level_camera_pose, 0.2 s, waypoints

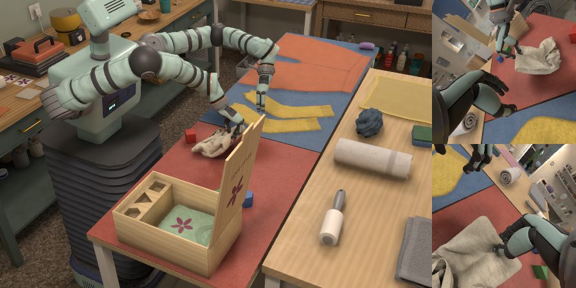R 37 917 1335, -7 100 3, 88 8 -47, 3, tips 12 24 105, 18 40 105, 4 40 106. L 140 882 1462, -1 100 -9, 14 9 99, 31, tips 13 -18 104, 18 -61 105, 3 -61 105. Base. Camera 1004, -2 58 81, 100 3 0
R509729584493600503588508453003t500500500i500500500m500500500 L535720615499600491514509599031t500500500i500500500m500500500 B500500500

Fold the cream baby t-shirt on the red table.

R508724584495600503588506453000t503528489i497484492m500490494
